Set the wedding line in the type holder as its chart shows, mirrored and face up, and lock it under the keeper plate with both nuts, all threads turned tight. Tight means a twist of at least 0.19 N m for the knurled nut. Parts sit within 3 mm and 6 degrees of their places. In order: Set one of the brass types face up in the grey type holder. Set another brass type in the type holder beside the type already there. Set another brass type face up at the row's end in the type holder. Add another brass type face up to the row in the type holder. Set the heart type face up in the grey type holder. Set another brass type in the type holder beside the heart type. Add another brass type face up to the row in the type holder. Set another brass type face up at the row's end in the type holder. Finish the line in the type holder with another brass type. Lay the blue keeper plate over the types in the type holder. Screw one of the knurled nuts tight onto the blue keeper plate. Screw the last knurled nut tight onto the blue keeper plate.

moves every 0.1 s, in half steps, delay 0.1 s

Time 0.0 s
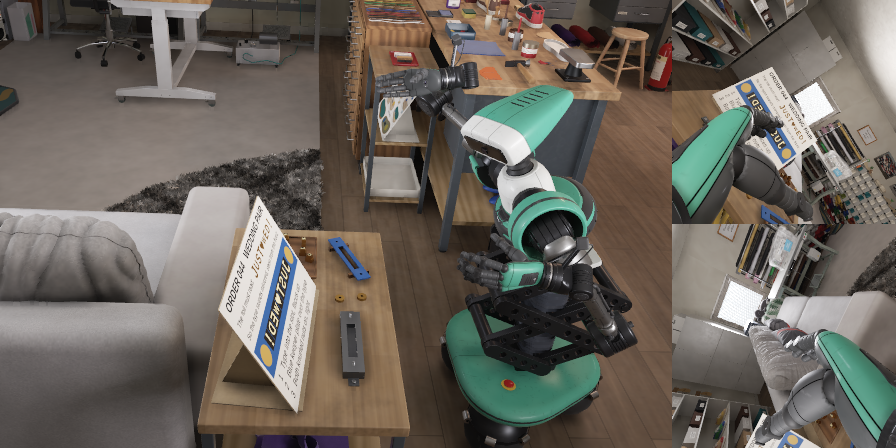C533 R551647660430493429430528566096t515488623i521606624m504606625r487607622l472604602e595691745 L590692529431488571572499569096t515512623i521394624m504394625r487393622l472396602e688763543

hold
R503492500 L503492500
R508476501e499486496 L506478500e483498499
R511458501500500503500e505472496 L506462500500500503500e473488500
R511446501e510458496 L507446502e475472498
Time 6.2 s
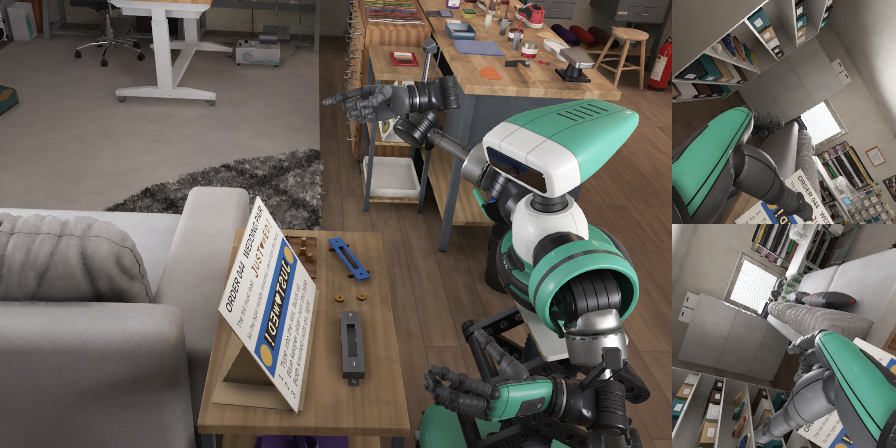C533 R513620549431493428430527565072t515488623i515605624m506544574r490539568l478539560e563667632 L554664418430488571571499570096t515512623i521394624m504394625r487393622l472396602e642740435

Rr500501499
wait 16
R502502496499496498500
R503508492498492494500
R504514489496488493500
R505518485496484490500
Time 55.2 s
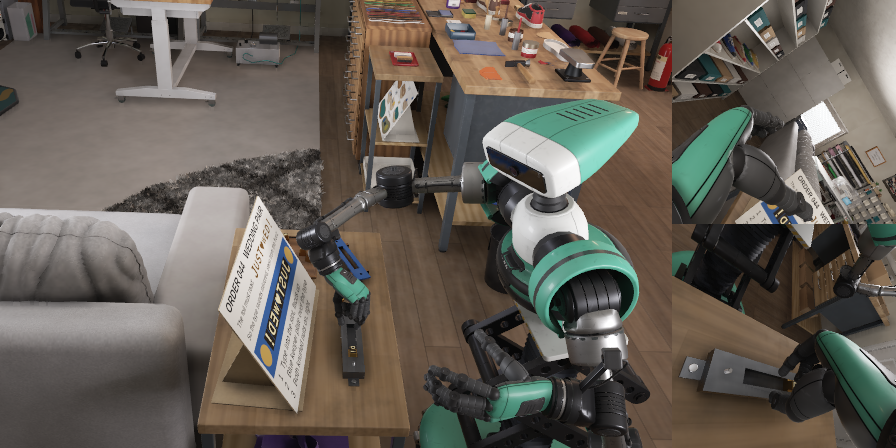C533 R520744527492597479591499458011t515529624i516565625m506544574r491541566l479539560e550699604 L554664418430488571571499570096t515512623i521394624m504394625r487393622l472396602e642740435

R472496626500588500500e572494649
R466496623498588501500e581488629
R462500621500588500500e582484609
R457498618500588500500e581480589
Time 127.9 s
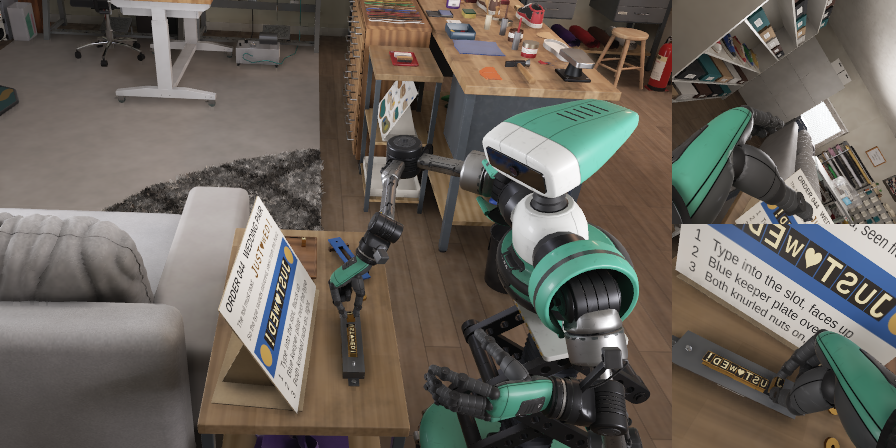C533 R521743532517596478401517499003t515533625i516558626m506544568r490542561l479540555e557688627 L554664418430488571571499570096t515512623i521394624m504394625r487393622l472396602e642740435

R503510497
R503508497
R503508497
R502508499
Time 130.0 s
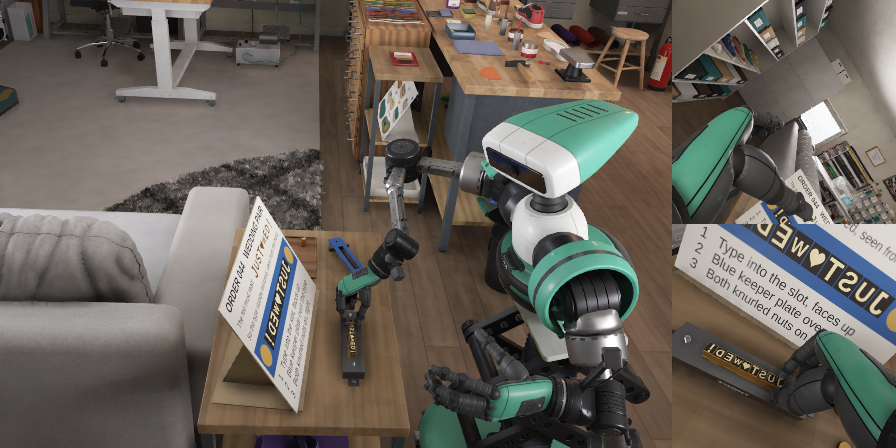C533 R523749531500598481400499499003t515534625i516558626m506544568r490542561l479540555e556691626 L554664418430488571571499570096t515512623i521394624m504394625r487393622l472396602e642740434

Rt500499500i500501500
Rt500498500i500501500
Rt500498500i500502500
Rt500497500i500503500
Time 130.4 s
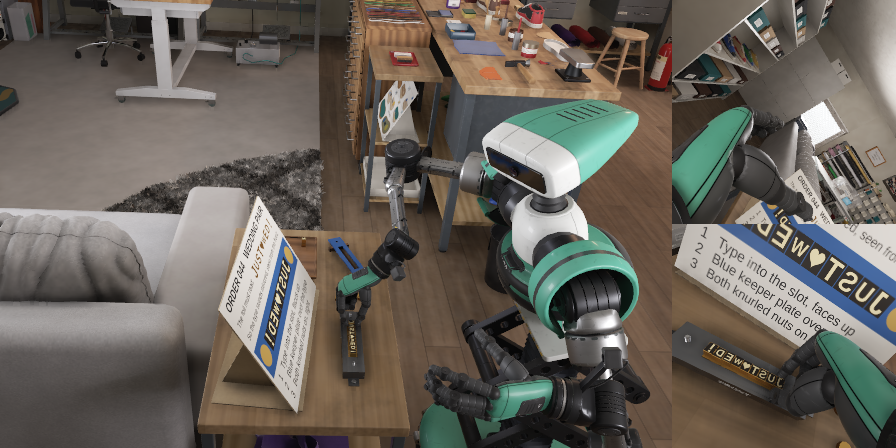C533 R523749531500598481400499499005t515532625i515560627m506544568r490542561l479540555e556691626 L554664418430488571571499570096t515512623i521394624m504394625r487393622l472396602e642740434

Rt500493500i499508499m500500502r500500502l500500502
Rt500494499i499507498m500499503r500499503l500499502
Ri499504499m500499504r500498503l500499503
Ri500499500m500499503r500499503
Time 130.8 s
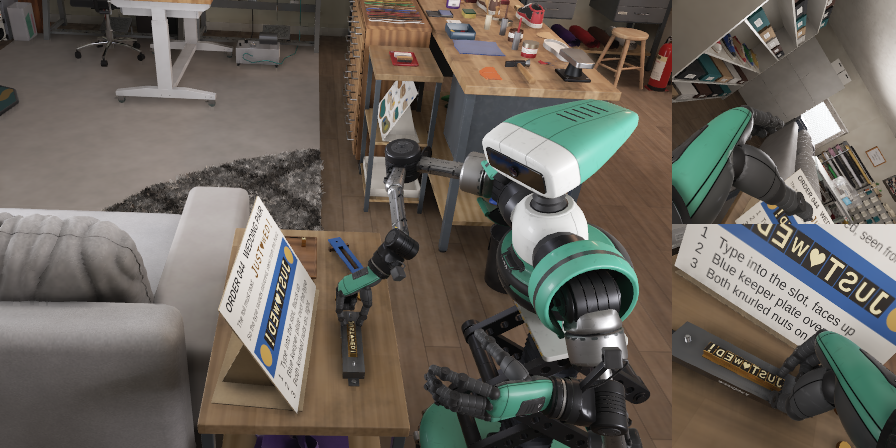C533 R523749531500598481400499499012t515527625i515566626m507544570r490541563l479540557e556691626 L554664418430488571571499570096t515512623i521394624m504394625r487393622l472396602e642740434

R500496500t500502500m500500502l500500502
R500490500t500503500m500501502
R500480500t500503500r500500501
R501468502t500502500
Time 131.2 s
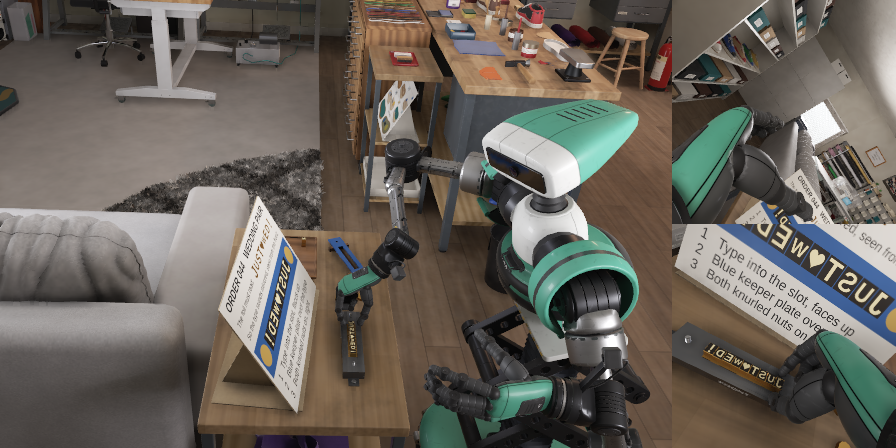C533 R523748531500598481400499499012t515527624i515565626m507543573r490540565l478539559e556690626 L554664418430488571571499570096t515512623i521394624m504394625r487393622l472396602e642740434

R501466502
R500474500
R500484500
R500494500
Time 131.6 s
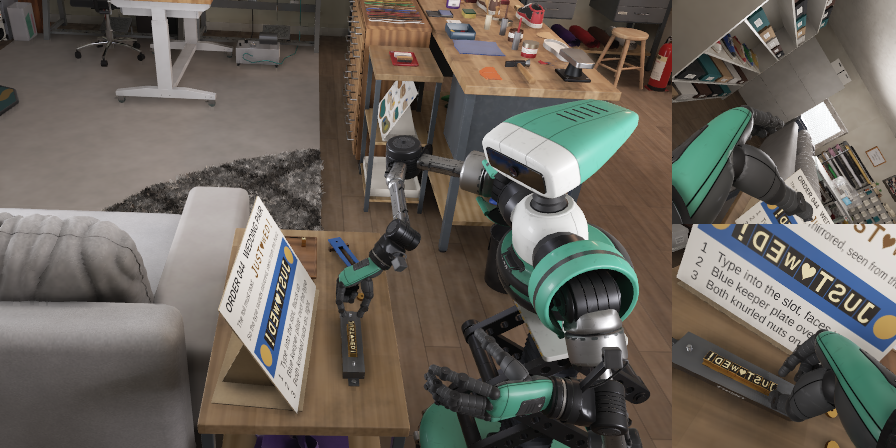C533 R523742532500598481400499499010t515529624i515565626m507544574r490540566l478539559e557688626 L554664418430488571571499570096t515512623i521394624m504394625r487393622l472396602e642740434

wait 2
Rt500499500i500502500
Rt500490502i500512502m499500512
Rt499476502i502525502m498510532
Rt500465499i505533499m497536546
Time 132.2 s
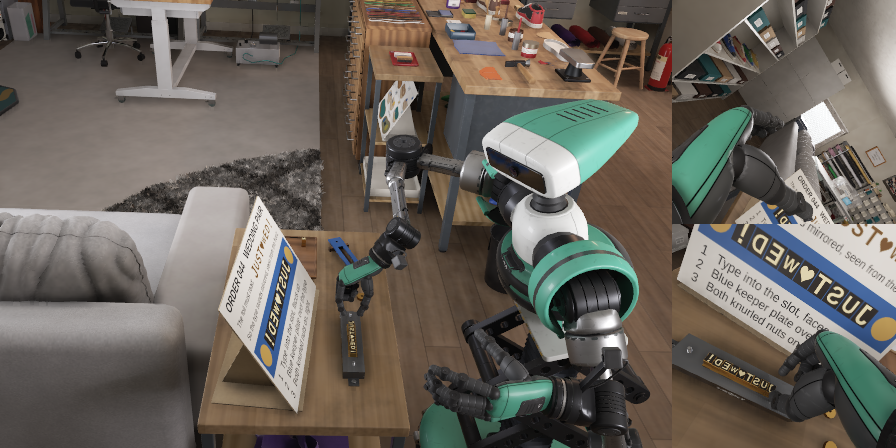C533 R523742532500598481400499499014t515527625i515568626m506543577r490540566l478539559e557688626 L554664418430488571571499570096t515512623i521394624m504394625r487393622l472396602e642740434

Rt500468497i507528497m500554538
Ri507517496
Ri504507498m502528503
Rm501515499
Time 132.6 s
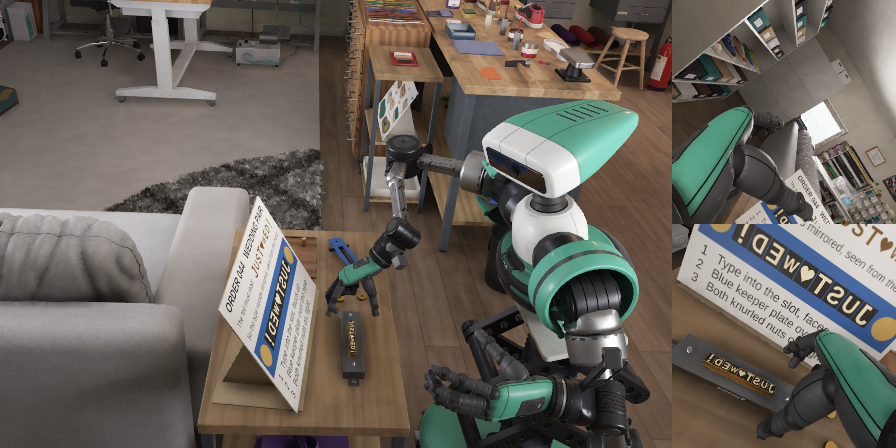C533 R523742532500598481400499499092t515490624i522603625m505592626r490540566l478539559e557688626 L554664418430488571571499570096t515512623i521394624m504394625r487393622l472396602e642740434

Rm501509499
hold
hold
hold
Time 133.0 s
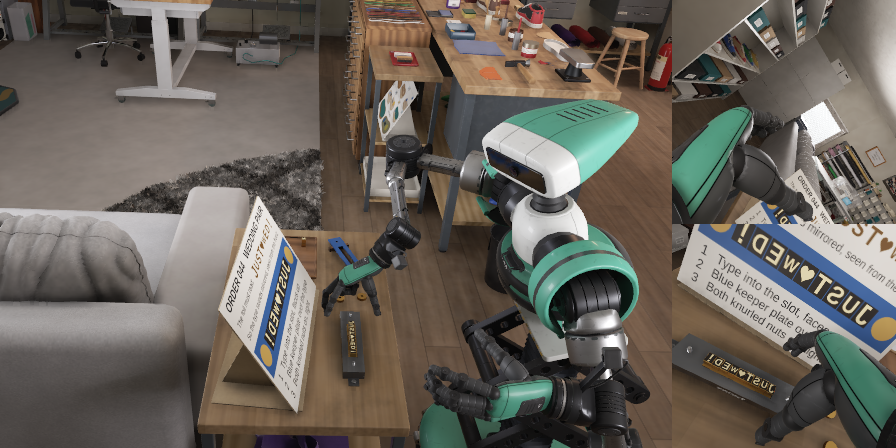C533 R523742532500598481400499499096t515488623i523606624m506606625r490540566l478539559e557688626 L554664418430488571571499570096t515512623i521394624m504394625r487393622l472396602e642740434

R501500507t500509501i500492501m500496500
R500500518503498500500t500514501i500486501m500490500
R500502545504492502500t500516501i500485501m500488500e526492541
R499502575505488503500t500513500i500487500m500488500e546490571
R500504603507484502500t500513500i500487500m500488500e570490592
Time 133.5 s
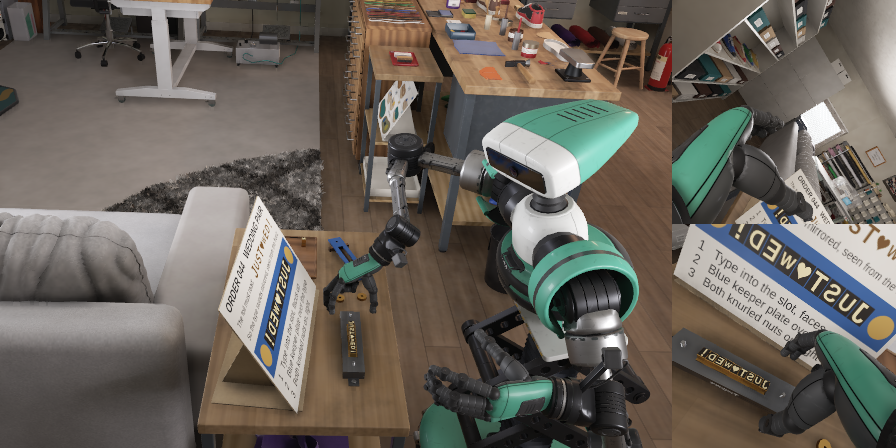C533 R523742536500599483400499496079t515501624i523592625m506597625r490540566l478539559e559687630 L554664418430488571571499570096t515512623i521394624m504394625r487393622l472396602e642740434

R501506622508482501500t500512500i500488500m500488500e593494602
R500506630508480503500t500506500i500495500m500488500e611494599
R500506630510478505500t500504500i500497500m500495500
R500506630510478505500m500495500
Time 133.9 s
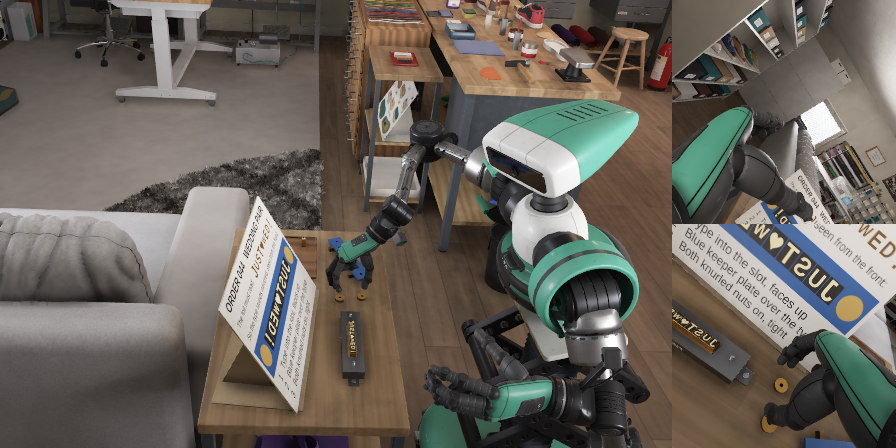C533 R523743561499599488401497483051t515514624i523579625m506583625r490540566l478539559e578686650 L554664418430488571571499570096t515512623i521394624m504394625r487393622l472396602e642740435

R500506630510480505500i500498500m500499500
R502506626508482503500t500503500i500497500m500498500r500500498l501500498
R501506616508482503500t500501500i500499500r499500500l501500500
R500506588507486505500t500504500i500498500m500497500r500500499l500500499
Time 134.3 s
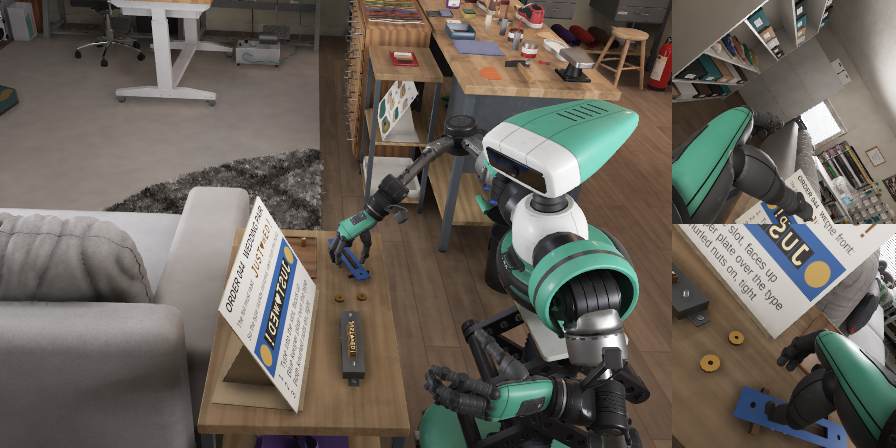C533 R524745588497600495405496469047t515516624i523577625m506579625r490540566l479539559e604686662 L554664418430488571571499570096t515512623i521394624m504394625r487393622l472396602e642740434

R499508557505490503500t500499500i500501500m500499500r500500501l500500501
R499512530l500500501
R499514511
R500512503
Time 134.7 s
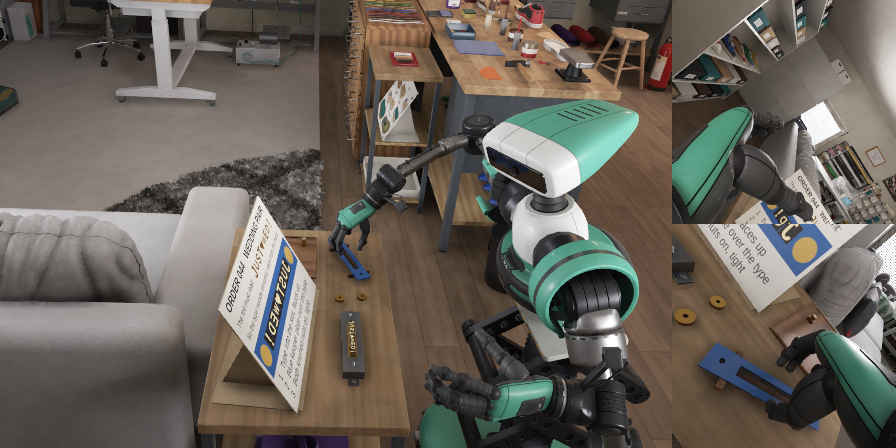C533 R524746602495600498408495461045t515517624i523576625m506577625r490540566l479539559e615686664 L554664418430488571571499570096t515512623i521394624m504394625r487393622l472396602e642740434

R500508500
hold
hold
hold
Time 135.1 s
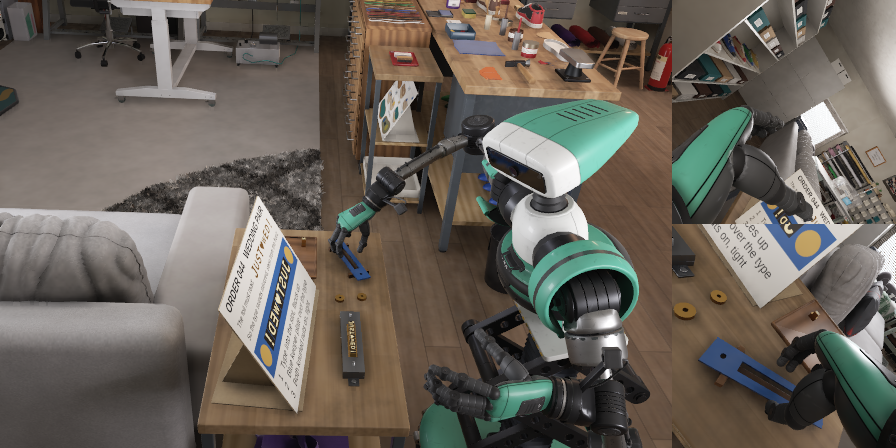C533 R524748603496600498408495461046t515516624i523577625m506577625r490540566l479539559e614686664 L554664418430488571571499570096t515512623i521394624m504394625r487393622l472396602e642740434

hold
R497500500
R496504501
R496510501
R498516501
R500520500
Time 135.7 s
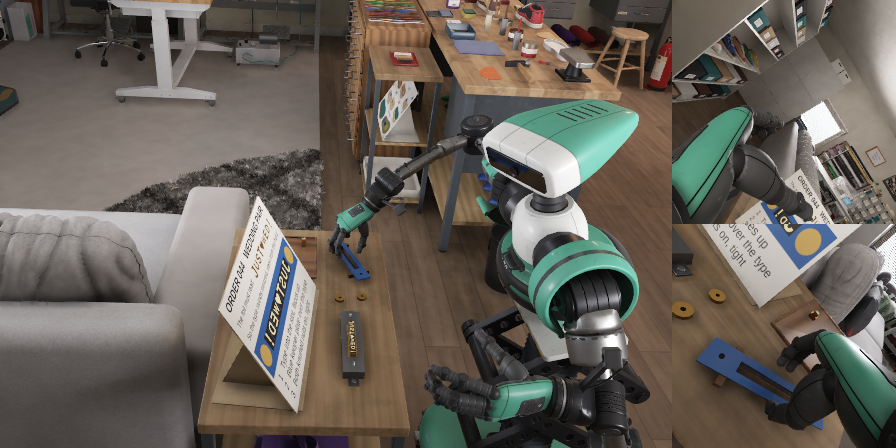C533 R523749603496600498408495461046t515516624i523577625m506577625r490540566l479539559e614686664 L554664418430488571571499570096t515512623i521394624m504394625r487393622l472396602e642740434

R502520499
R502514499
R500506500
hold
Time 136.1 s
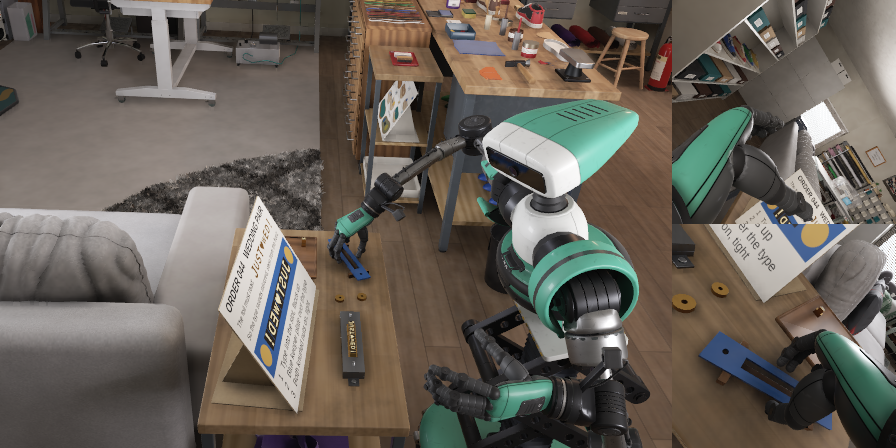C533 R523753603496600498408495461046t515516624i523577625m506577625r490540566l479539559e613686664 L554664418430488571571499570096t515512623i521394624m504394625r487393622l472396602e642740434

R500500500
Rt500503500i500497500m500497500
Rt500505500i500495500m500495500
hold
Rt500504500i500495500m500495500
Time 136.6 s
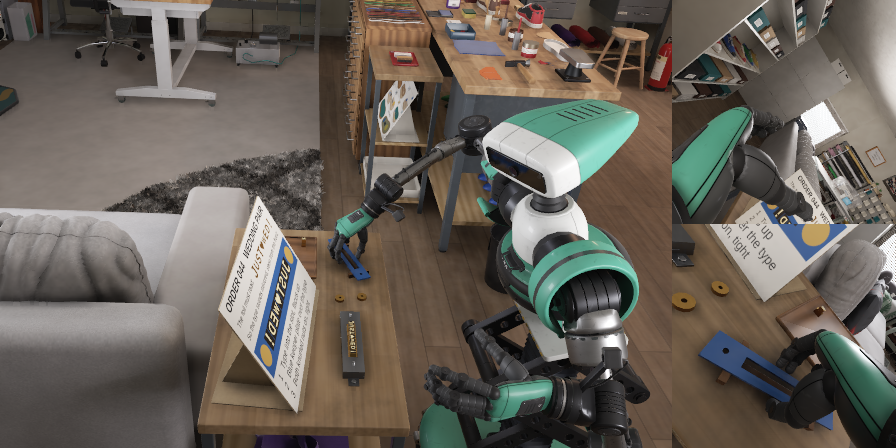C533 R523754603496600498408495461039t515519624i523573625m506574625r490540566l479539559e613686664 L554664418430488571571499570096t515512623i521394624m504394625r487393622l472396602e642740434

Rt500499500i500495500m500495500
Ri500498500m500495500
Rt500504500m500500499
Rt501510498i500499499m500500499r500501498l500500498
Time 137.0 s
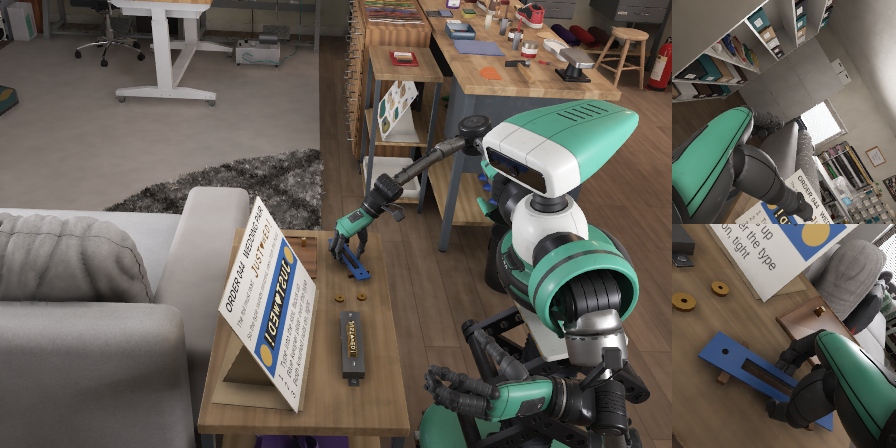C533 R523754603496600498408495461036t515518624i524570626m506570626r490540566l479539559e613686664 L554664418430488571571499570096t515512623i521394624m504394625r487393622l472396602e642740434

Rt501512498i500497499m500499499r500500497l501500497
Ri500495499m500496499
Rt500508499r500500497l501501497
R500496500i499494499r500500497
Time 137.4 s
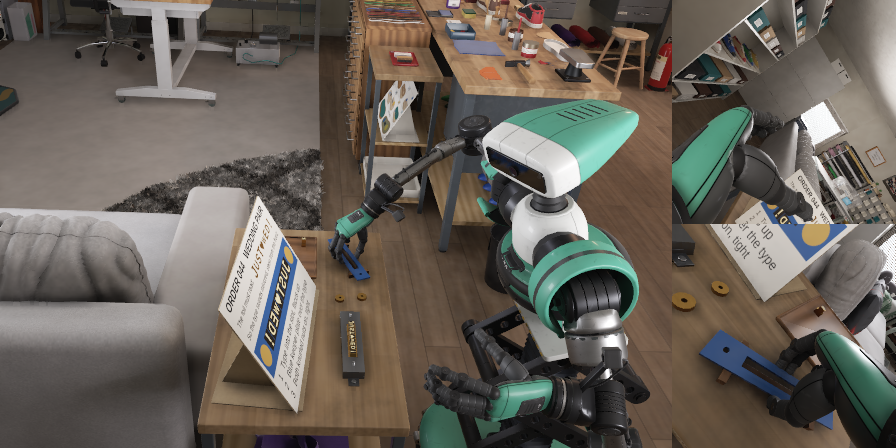C533 R523754603496600498408495461034t515522624i524571625m506571625r490540563l479539557e613686664 L554664418430488571571499570096t515512623i521394624m504394625r487393622l472396602e642740434

R500492500l500500498
R500480500i499495499r500500497l500500498
R500470500
R500464500t501509498r500501497l500501498
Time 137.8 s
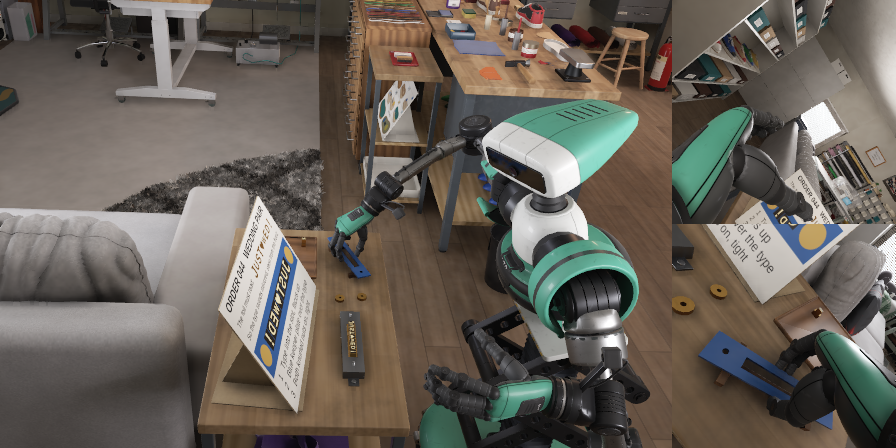C533 R523751603496600498408495462034t515521624i524570625m506571625r490540560l479540554e613686664 L554664418430488571571499570096t515512623i521394624m504394625r487393622l472396602e642740434

R500464497
R502474490
R501486477500504500500r499501498l500501499
R502494451500508500500
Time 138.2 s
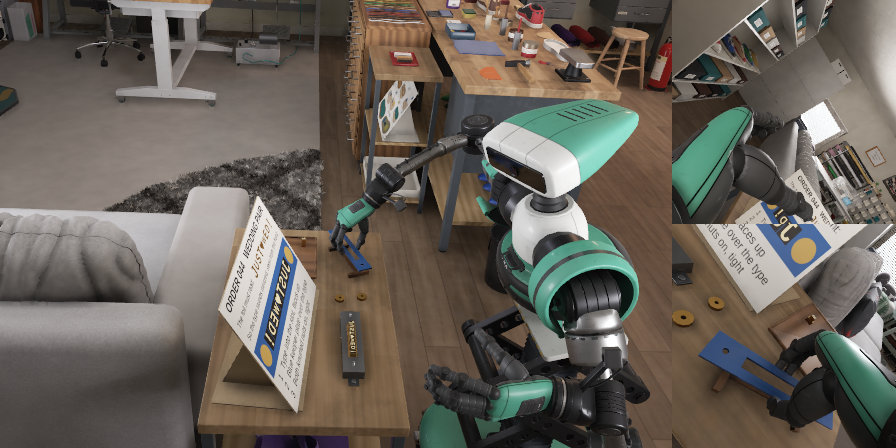C533 R523745601495600498408495462034t515521624i524570625m506571625r490541557l479541552e614686664 L554664418430488571571499570096t515512623i521394624m504394625r487393622l472396602e642740434

R501496425500510500500
R502496405500512500500r500502499l500500499
R503496394500514500500e399494469
R502494390500514500500e389490459
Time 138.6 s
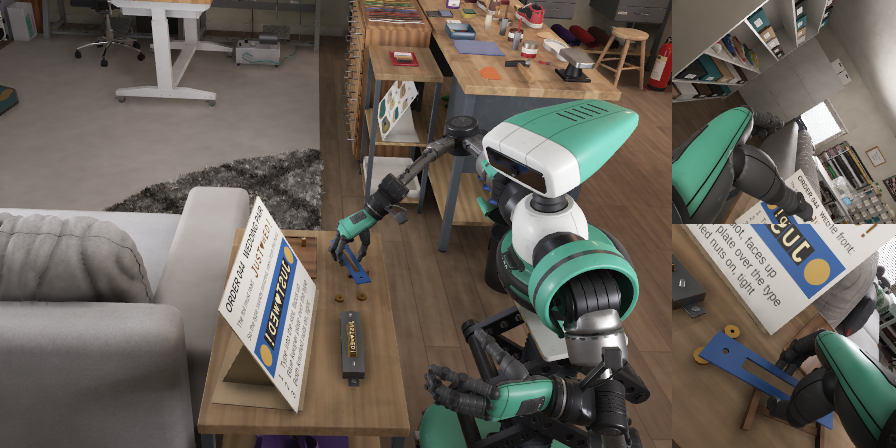C533 R523745585496600498405495469034t515521624i524570625m506571625r490543556l478542551e602687662 L554664418430488570571499570096t515512623i521394624m504394625r487393622l472396602e642740434

R500492391500514500500e387494444
R502496390500516500500
R502496390500516500500
R503496388500514500500
